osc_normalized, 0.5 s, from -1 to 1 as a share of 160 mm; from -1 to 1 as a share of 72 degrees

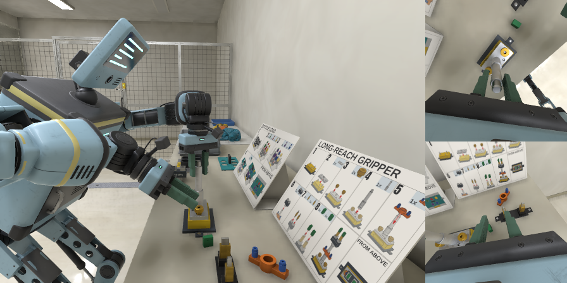R 544 -257 160, 82 7 -57, 8 -100 -1, 36. L 534 -77 169, 1 -1 -100, -82 -58 0, 31. Base. Camera 632 -780 407, -8 98 -20, 100 8 1

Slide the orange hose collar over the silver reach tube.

[0.000, 0.000, 0.000, 0.000, 0.000, 0.000, 0.34, -0.003, 0.002, 0.333, 0.000, 0.000, 0.000, 0.43, 0.000, 0.000, 0.000]
